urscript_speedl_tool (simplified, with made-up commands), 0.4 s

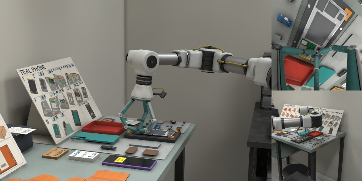R 9 478 1526, -10 99 -5, -31 -8 -95, 11, tips 0 -10 167, 10 6 167, -11 6 167. Base. Camera 476, 0 19 98, 100 0 0

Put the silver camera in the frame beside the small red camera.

speedl(in_tool([0.001, -0.002, 0.002, 0.16, 0.15, 0.01]), a=5)
rq_move(255)
set_thumb([0.000, 0.000, 0.000])
set_index([0.000, 0.000, 0.000])
set_middle([0.000, 0.000, 0.000])
set_base([0.000, 0.000, 0.000])
